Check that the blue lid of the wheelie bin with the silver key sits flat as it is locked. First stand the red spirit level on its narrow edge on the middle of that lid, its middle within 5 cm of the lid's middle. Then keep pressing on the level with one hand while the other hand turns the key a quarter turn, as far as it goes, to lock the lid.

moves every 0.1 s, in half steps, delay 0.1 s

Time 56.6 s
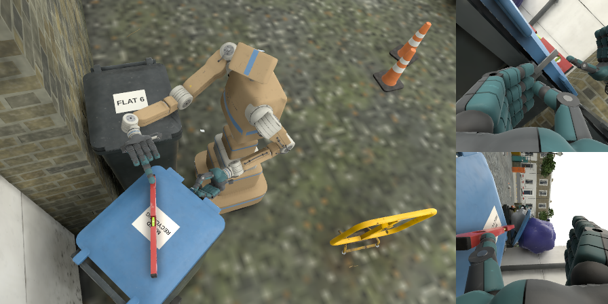C561 R449819395545493411498400507157t500404681i543593684m514593684r486593684l457593684e475842512 L502885399422483440469427561000t500512679i543494682m514493683r486494682l457494682e625891481

hold
Lt500489495i500504498m500504498r500504498l500504498
Lt500498499i500501500m500501500r500501500l500501500
Lt500501500i500499500m500499500r500499500l500499500
Rt500483490 Lt500501500i500498500m500498500r500498500l500498500
Lt500501500i500497500m500497500r500497500l500497500
Lt500501499i500497500m500497500r500497500l500497500
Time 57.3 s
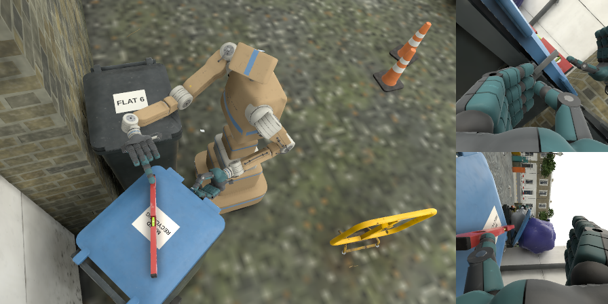C561 R449819395545493411498400507157t500404680i543593684m514593684r486593684l457593684e475842512 L502885399422483440469427561000t500515680i543493683m514493683r486493683l457493683e625891481

Lt500507499i500490500m500491500r500491500l500490500
Lt500515500i500485501m500482501r500482501l500485501
Lt500520500i500485501r500481500l500485501
Lt500515501i500489501m500488501r500482500l500489501
Lt500505500i500494500r500493500l500494500
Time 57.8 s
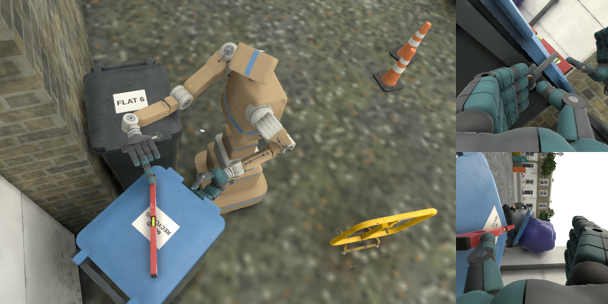C561 R449819395545493411498400507157t500404680i543593684m514593684r486593684l457593684e475841512 L503885399422482440470427561023t500526680i543478683m514478683r486478683l457478683e626891481

L499498503i500498500m500498500r500497500l500498500
L504498503t500498500
L513498507r500501500
L525496510r500501500
L542496513r500501500
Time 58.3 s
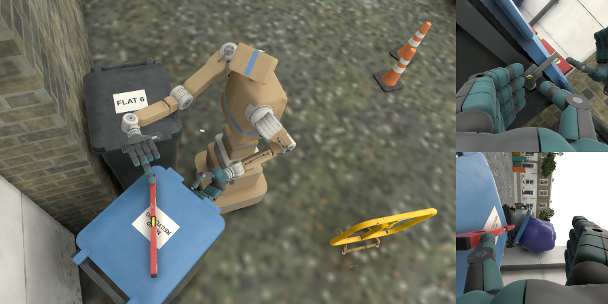C561 R449819395545493411498400507157t500404680i543593684m514593684r486593684l457593684e475841512 L504885399422482440470427561034t500532680i543472683m514472683r486472683l457472683e627891481

L555498515r500501500
Rt500482490 L560498517r500500501
L553498516r500500501
L538496513r500499500
L521496507r500500499
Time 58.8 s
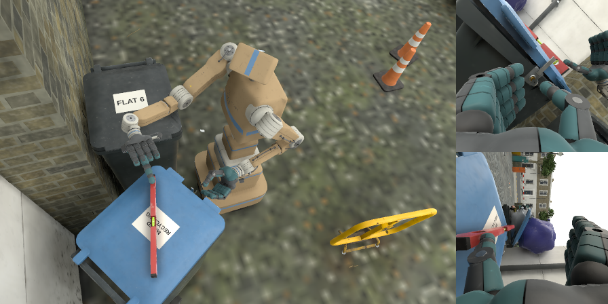C561 R449819395545493411498400507157t500403680i543593684m514593684r486593684l457593684e475841512 L517885402422483440470427561033t500531680i543472684m514472684r486472684l457472684e637882487

Lr500500499
Lr500499500
Lr500499500
Lr500499500
Lr500499500
Lr500499500
L501496502r500499500
Lr500499500
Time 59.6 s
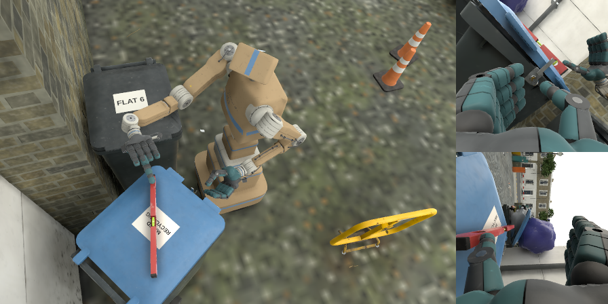C561 R449819395545493411498400507157t500403680i543593684m514593684r486593684l457593684e475841512 L520885402422482440470427561033t500531680i543473683m514473683r486473683l457473683e639880487

L501496502r500499500
Lr500499500
Lr500499500
Lt500502500i500497500m500497500r500497500l500497500
L501498502487496491500t500508500i500492500m500492500r500492500l500492500
R499512503t500484490 L501498502469492478500t500513500i500487500m500487500r500487500l500487500
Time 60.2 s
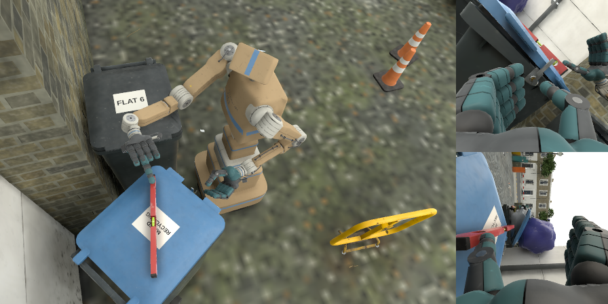C561 R449819395545493411498400507157t500403680i543593684m514593684r486593684l457593684e475841512 L520885402422482440470427561033t500531680i543472683m514472683r486472683l457472683e639880487

R499508503 L501498502452490461500t500517500i500483500m500483500r500483500l500483500
R499504503 L501496502439488450500t500520500i500482500m500482500r500482500l500482500
R500500504t500484491 L502496504430484445500t500521500i500481500m500481500r500481500l500481500
R500496504 L500496504424484442500t500522500i500481500m500481500r500481500l500481500
R499488507t500487493 L500498504420484439500t500522500i500481500m500481500r500481500l500481500
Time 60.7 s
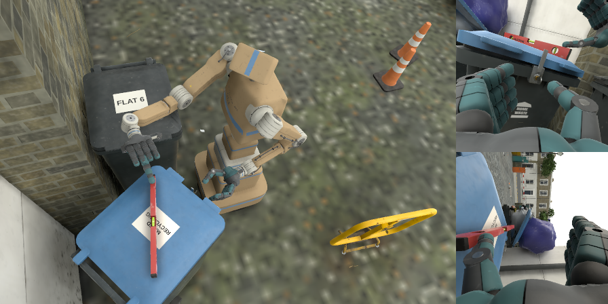C561 R449818395545493411498400506157t500401678i543593684m514593684r486593684l457593684e475841512 L520885402422482440444478580075t500551680i543450684m514450684r486450684l457450684e639880487

R499480507 L500496504420482437500t500517500i500486500m500486500r500486500l500486500
R496466515t500493496 L503498505420482439500
R494454528t500497498 L503496505422484438500
R487448546t500507504 L503498505423484440500
R483454564t500511507 L503496505427484443500
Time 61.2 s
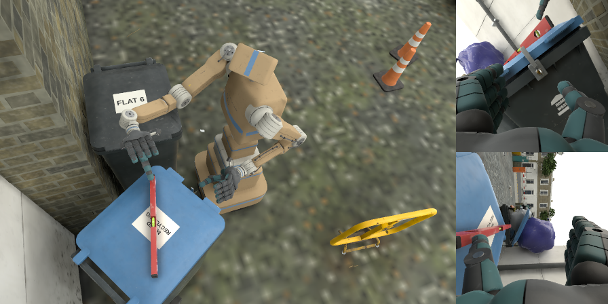C561 R448812397544494411497400505157t500391673i543593684m514593684r486593684l457593684e473839514 L520885402421482441446566552115t500572681i543431684m514431684r486431684l457431684e640879487

R479458571t500511506 L500498504434484448500
R478460569 L500498504445486456500
R484468553 L502498504457490468500
R491480536 L502498504471494477500
R500488518t500501501 L502498504485498487500
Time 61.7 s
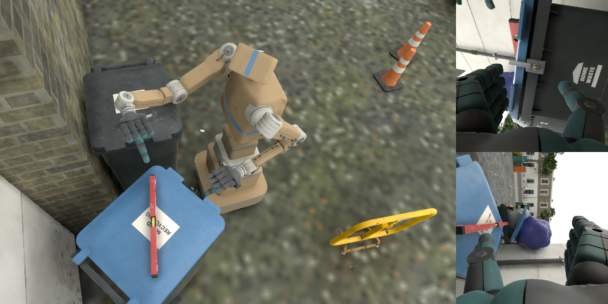C561 R442802413544495410498400505157t500402680i543593684m514593684r486593684l457593684e468842522 L520885402422482440480598496117t500573681i543430684m514430684r486430684l457430684e639880487

hold
hold
hold
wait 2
R503496505
R504494507
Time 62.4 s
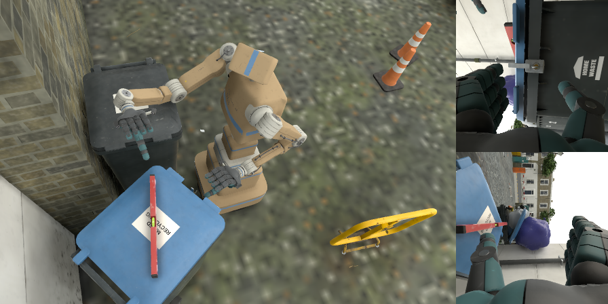C561 R442801415545495411498400505157t500403680i543593684m514593684r486593684l457593684e467842523 L520885402421482441486598489117t500573681i543430684m514430684r486430684l457430684e640879487

R504494507
hold
hold
R502496504
R502486504e499484498 L501488506e493496504
R504470504e499468498 L501472506e493482504
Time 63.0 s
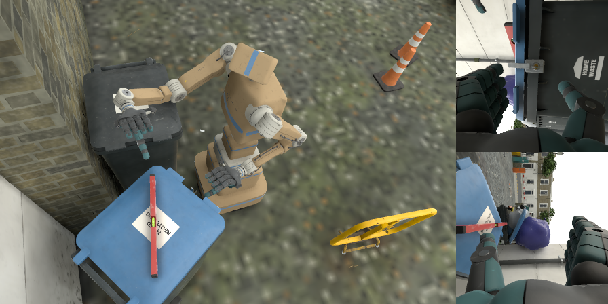C561 R442800415545495411497400505157t500403680i543593684m514593684r486593684l457593684e467842524 L520885402421482441486598490117t500573681i543430684m514430684r486430684l457430684e640879487

R504454504e499452498 L502456504e496468500
R504446504e499444498 L502448504e498462496
R502446504e499442498 L502446504e497462499
R502454504e499448498 L502452504e497464499
R500458504e500452500 L502458504e496466500
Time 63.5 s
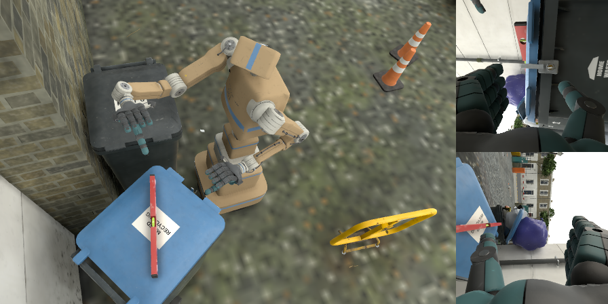C561 R442786416545495411498400505157t500403680i543593684m514593684r486593684l457593684e467828524 L520871402421482441486598490117t500573681i543430684m514430684r486430684l457430684e640868487

R502466504e502458499 L502466504e495466498
R502482504e502470499 L502480504e493476499
hold
hold
L500496504
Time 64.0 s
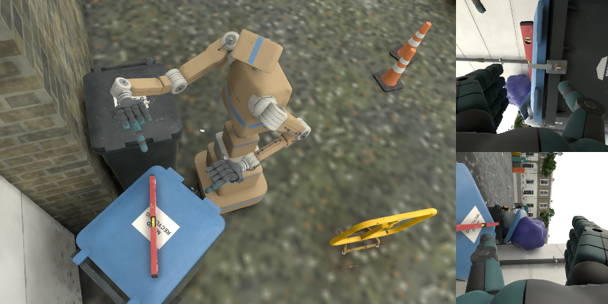C561 R442783416545495411498400505157t500403681i543593684m514593684r486593684l457593684e468823524 L520867402421482441486598490117t500573681i543430684m514430684r486430684l457430684e640862487

hold
hold
L503498501500498500500
L504500498501498497500
L504500491503498496500
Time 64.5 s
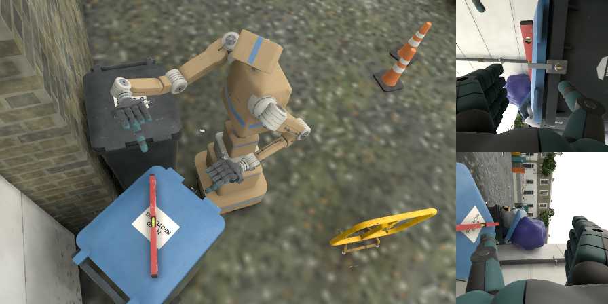C561 R442783416545495411498400505157t500403681i543593684m514593684r486593684l457593684e468824524 L520867402422483440486598490117t500573681i543430684m514430684r486430684l457430684e640863487

L505502484503496496500
L506504481503494496500
L506504481504494496500
L506502481504494496500
L505504479504494494500
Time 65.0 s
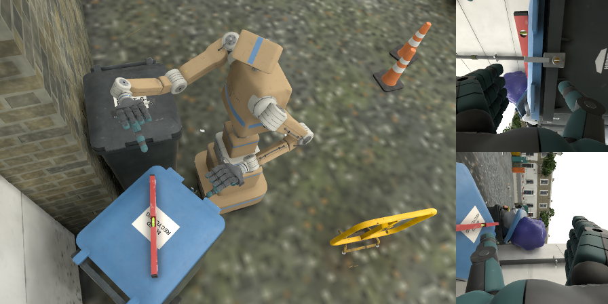C561 R442783415545495411498400505157t500404681i543593684m514593684r486593684l457593684e468823524 L521869396423488437490599493117t500573681i543430684m514430684r486430684l457430684e643863480

L506506477504494494500
L510506475504492496500
L512506470506490495500
L511508463507490492500
L507510456506490490500
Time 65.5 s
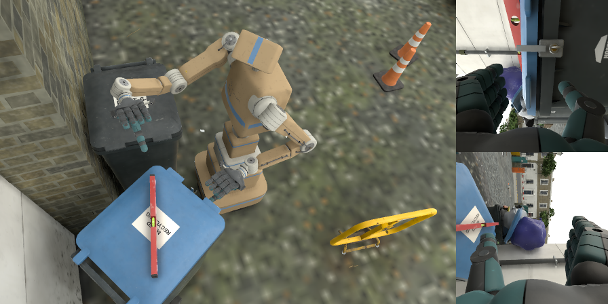C561 R442783416545495411498400505157t500404681i543593684m514593684r486593684l457593684e468824524 L523871387427496432496600498117t500573681i543430684m514430684r486430684l457430684e646863468

L503512452506490490500
L495506453
L485500461503496496500
L481498467
L480496474
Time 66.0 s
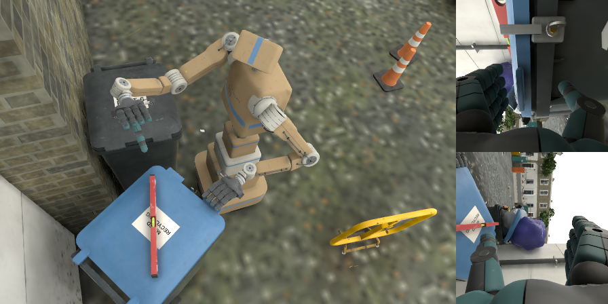C561 R442783415545495411498400505157t500404681i543593684m514593684r486593684l457593684e468824524 L521874375430503428503600502117t500573681i543430684m514430684r486430684l457430684e647862447

L485496479
L488496479
L490496476498500501500
L492496470498502501500
L491498460500504500500
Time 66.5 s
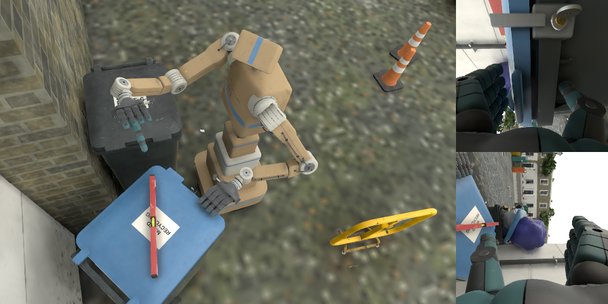C561 R442782416545494411498400505157t500404681i543593684m514593684r486593684l457593684e468824524 L517874368430504429503600503118t500574680i543430684m514430684r486430684l457430684e644860433

L487498446498506501500
L483498439494504501500
L480498438490504503500t500497501
L482496442491504504500
L484494445491506504500
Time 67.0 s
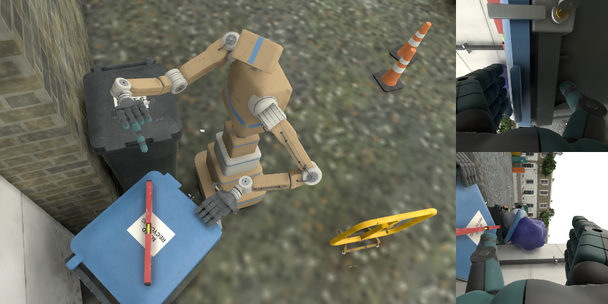C561 R442783415545495411497400505157t500404681i543593684m514593684r486593684l457593684e468823524 L513875356427506432504600505119t500575680i543430684m514430684r486430684l457430684e642851415

L486492449490506503500t500496501
L485492447492504502500
L484492445492504502500
L483492444493504504500t500494502
L482494446491504504500
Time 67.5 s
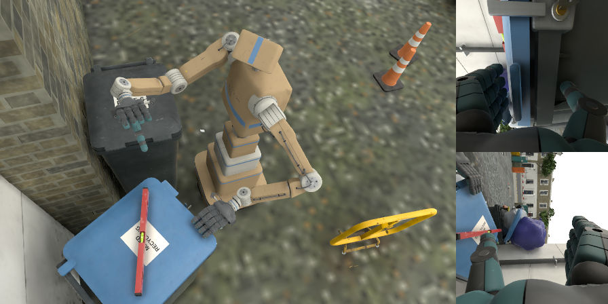C561 R442783416544495411498400505157t500404681i543593684m514593684r486593684l457593684e468824524 L509875343423506437504600506120t500576680i543430684m514430684r486430684l457430684e638843402

L482494451490504503500t500493502
L487492460490504503500t500493502
L490492471
L493492486t500493502
Lt500493501
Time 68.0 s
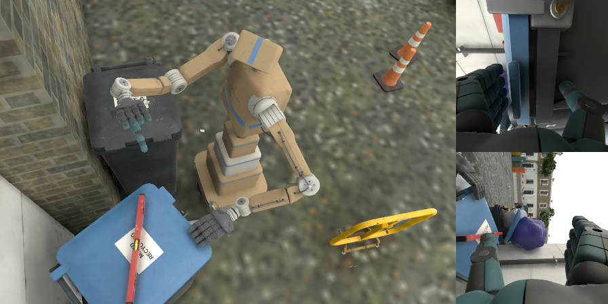C561 R442783415545495411498400505157t500404681i543593684m514593684r486593684l457593684e468824524 L506875334421506439504600505118t500574681i543430684m514430684r486430684l457430684e633840396

hold
hold
hold
L497490499495500503500
hold
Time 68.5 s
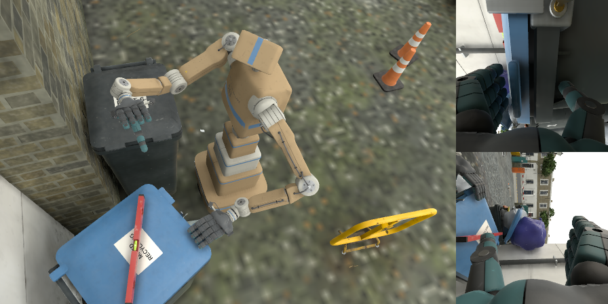C561 R442783415545495411498400505157t500404681i543593684m514593684r486593684l457593684e467824524 L506875333421505439504600504117t500573681i543430684m514430684r486430684l457430684e633841396

hold
hold
hold
hold
Lt500497500
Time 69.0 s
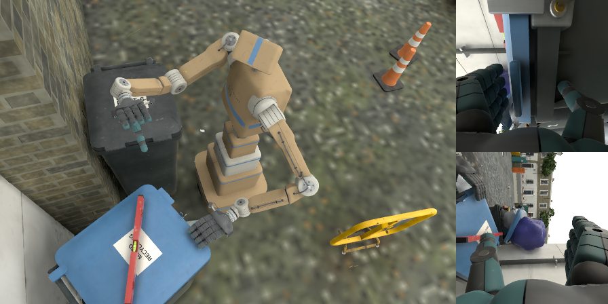C561 R442783415545495411498400505157t500404681i543593684m514593684r486593684l457593684e467824524 L506874333421504439503600503115t500571681i543430684m514430684r486430684l457430684e633841396

hold
Lt500499500
hold
Lt500501500
Lt500500499
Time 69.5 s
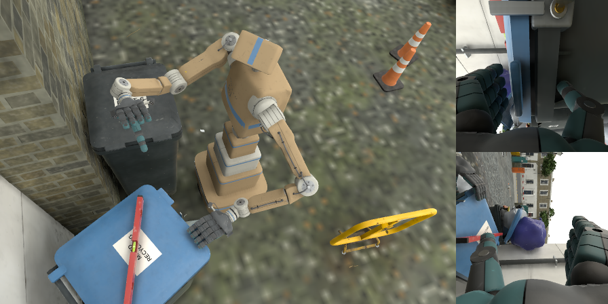C561 R442783415545495411498400505157t500404681i543593684m514593684r486593684l457593684e468824524 L505874333421503439503600502114t500570681i543430684m514430684r486430684l457430684e632842397

Lt500496500i500504500m500504500r500504500l500504500
hold
Lt500495500i500504500m500504500r500504500l500504500
Lt500496500i500505500m500505500r500505500l500505500
Lt500496500
Lt500496500i500505500m500505500r500505500l500505500
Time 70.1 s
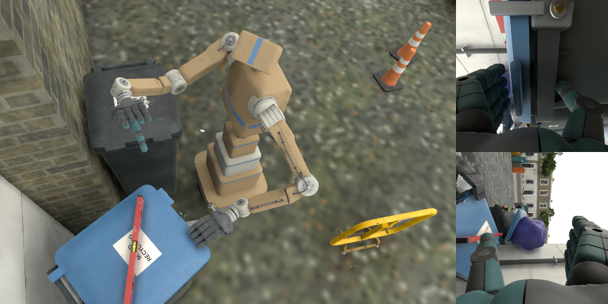C561 R442783415545495411498400505157t500404681i543593684m514593684r486593684l457593684e468824524 L505874333421503439502600502104t500566681i543435684m514435684r486435684l457435684e633842397

Lt500495500i500505500m500505500r500505500l500505500
Li500505500m500505500r500505500l500505500
Lt500495500i500499500m500499500r500499500l500499500
Lt500495500i500499500m500499500
Lt500495500
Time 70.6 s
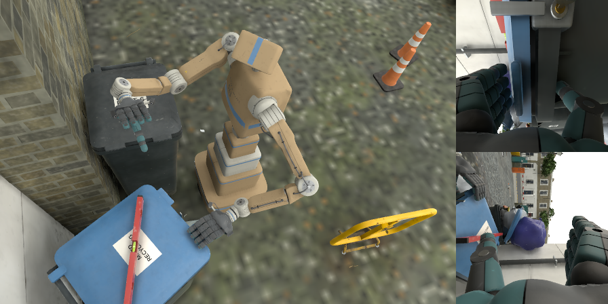C561 R442783416545495411498400505157t500404681i543593684m514593684r486593684l457593684e468824524 L505874333421503439503600502098t500562680i543438684m514438684r486438684l457438684e633841397

Lt500495500
Lt500495500
Lt500495500
Lt500495500
Lt500495500
Lt500495500
Lt500495500
Lt500495500
Lt500495500
Lt500495500
Lt500495500
Lt500495500
Lt500495500
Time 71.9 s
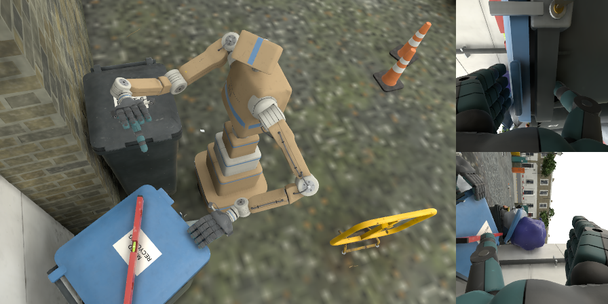C561 R442783415545495411498400505157t500404681i543593684m514593684r486593684l457593684e468824524 L506874333421504439503600502091t500553680i543437684m514437684r486437684l457437684e633841397

Lt500495500
Lt500499500
Lt500490499i500504500m500504500r500504500l500504500
Lt500481498i500508500m500508500r500508500l500508500
Lt500476496i500511500m500511500r500511500l500511500
hold
Lt500476496i500512500m500512500r500512500l500512500
hold
L501490502
L498482501
L497472499
L495460498
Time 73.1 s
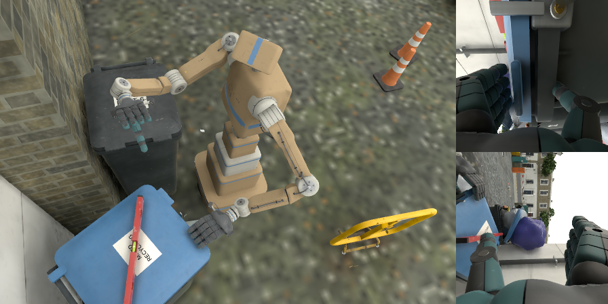C561 R442783415545495411497400505157t500404681i543593684m514593684r486593684l457593684e468824524 L506874333421504439504600503087t500552680i543440683m514440683r486440683l457440683e633840396

L495454498
L493452499i500506500m500506500r500506500l500506500
L496454497496502504500
L504454494496506504500t500466496
L510454484495508503500
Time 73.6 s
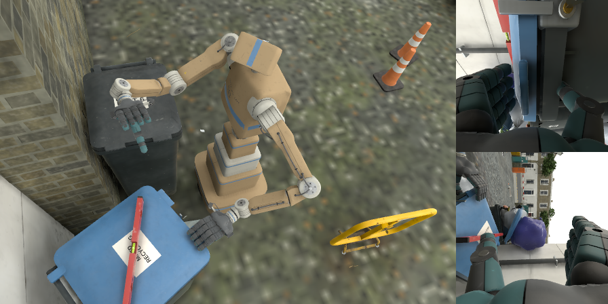C561 R442783415545495411497400505157t500404681i543593684m514593684r486593684l457593684e467825525 L506871330420505440504600504089t500563680i543448684m514448684r486448684l457448684e633834393

L515454472495510503500
L519454466495510503500
L518452464495512503500
L515450463495512503500
L513450464495510503500t500458496
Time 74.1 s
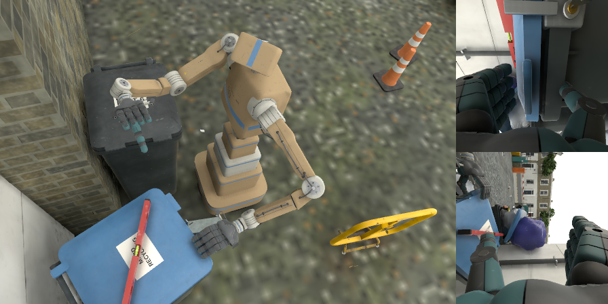C561 R442783415545495411498400505157t500404681i543593684m514593684r486593684l457593684e468825525 L511869321414505449503600503094t500569679i543449684m514449684r486449684l457449684e633821387

L519456466495510503500
L527460464495510503500
L535462462495510503500
L535464462495512503500
L532464462496512500500
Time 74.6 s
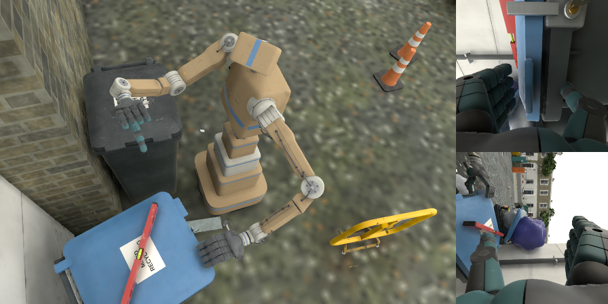C561 R442783415545495411497400505157t500404681i543593684m514593684r486593684l457593684e467825525 L516867312409503459502600503096t500571679i543449684m514449684r486449684l457449684e631816385

L527462464496512500500
L525462465494512501500
L523462466495512503500
L524460463496510502500
L525460461496510502500
